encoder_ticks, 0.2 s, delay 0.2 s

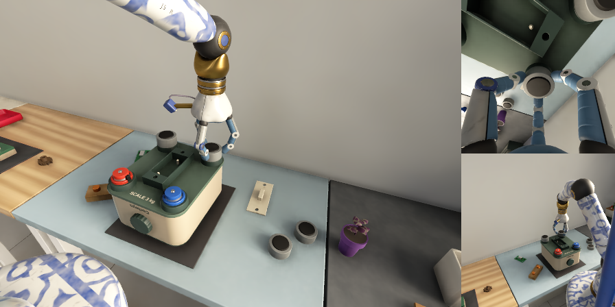R joints -28 30 -37 95 19 62 -22, 534 7 171, 0 0 -100, 99 13 0, 46, tips 0 -31 145, 27 16 146, -26 15 145. Torso joints 542. Base. Camera 133 -267 495, 72 39 -57, 51 -86 5
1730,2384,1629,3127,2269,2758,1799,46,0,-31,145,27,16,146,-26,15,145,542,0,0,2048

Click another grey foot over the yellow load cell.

1729,2383,1628,3127,2269,2759,1801,54,0,-36,145,31,18,146,-29,18,146,542,0,0,2048
